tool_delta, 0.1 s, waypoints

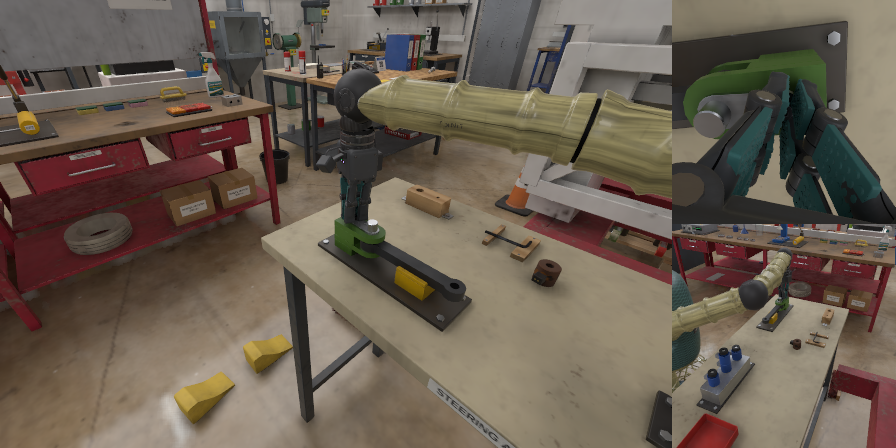R 39 342 573, 0 100 -1, -33 1 94, 6. Camera 1323, 0 54 84, 100 0 0

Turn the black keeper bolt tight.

R501500499499500530494
